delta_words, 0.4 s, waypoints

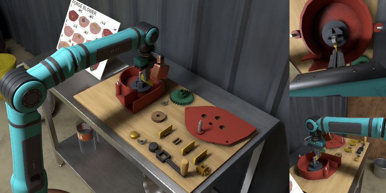R 5 859 1196, 0 100 0, 73 0 68, 2. Base. Camera 959, 0 63 78, 100 0 0

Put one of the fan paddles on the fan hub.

R down 11 away 1 close 2 B500500500
